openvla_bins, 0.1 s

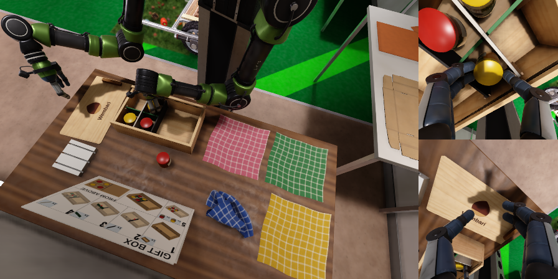R -610 -211 801, -6 41 91, -43 -83 35, 49, tips 0 -34 145, 12 33 147, -12 33 146. L -257 -161 866, -7 41 91, -43 -83 35, 48, tips 0 34 145, 12 -31 146, -12 -31 146. Base. Camera 813, 7 -41 -91

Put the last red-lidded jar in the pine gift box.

128 128 128 128 128 128 100 128 128 128 128 128 128 128 128 128 128 125 122 128 128 128 125 128 132 128 128 124 128 128 125 128 128 128 128
